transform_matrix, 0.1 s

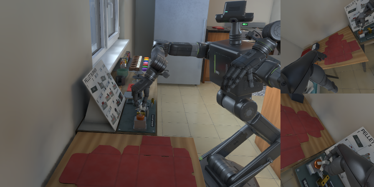R 591 77 132, -1 1 -100, 98 18 -1, 3, tips 16 35 124, 16 60 125, 7 45 63, -10 43 56, -22 42 51. L 328 429 333, 0 0 -100, -100 0 0, 96, tips 15 12 123, 21 -106 124, 4 -106 125, -13 -107 122, -28 -104 102. Base. Camera 922 1155 630, -27 -89 -36, -96 28 2
right matrix: -0.175 0.984 -0.012 0.591 0.985 0.175 0.005 0.077 0.007 -0.010 -1.000 0.132; gripper: 0.003; thumb: 0.016 0.035 0.124; index: 0.016 0.060 0.125; middle: 0.007 0.045 0.063; ring: -0.010 0.043 0.056; little: -0.022 0.042 0.051
left matrix: 0.000 -1.000 -0.002 0.328 -1.000 0.000 -0.002 0.429 0.002 0.002 -1.000 0.333; gripper: 0.096; thumb: 0.015 0.012 0.123; index: 0.021 -0.106 0.124; middle: 0.004 -0.106 0.125; ring: -0.013 -0.107 0.122; little: -0.028 -0.104 0.102
base: 0.000 0.000 0.000

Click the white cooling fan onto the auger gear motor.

right matrix: -0.175 0.984 -0.004 0.596 0.984 0.176 0.009 0.085 0.009 -0.002 -1.000 0.122; gripper: 0.000; thumb: 0.017 0.047 0.120; index: 0.017 0.049 0.121; ring: -0.011 0.042 0.056
left matrix: 0.000 -1.000 -0.001 0.328 -1.000 0.000 -0.001 0.429 0.001 0.001 -1.000 0.334
